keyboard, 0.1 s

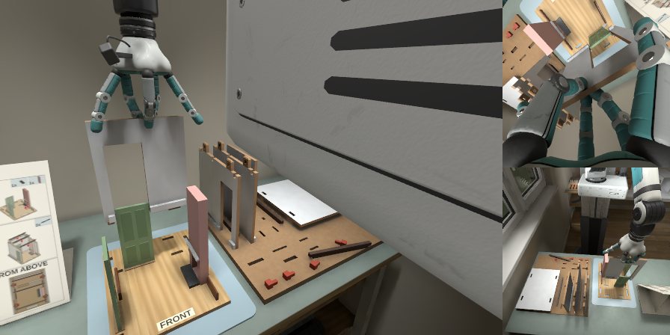R -206 106 506, 0 100 0, -52 0 85, 4, tips 0 -11 146, 89 -29 145, 6 8 146, -6 8 146, -97 -32 142. Base. Camera 469, 2 36 93, 100 -5 0

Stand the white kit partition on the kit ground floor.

> f15 z6 thumb 0 0 1 middle 1 -1 0
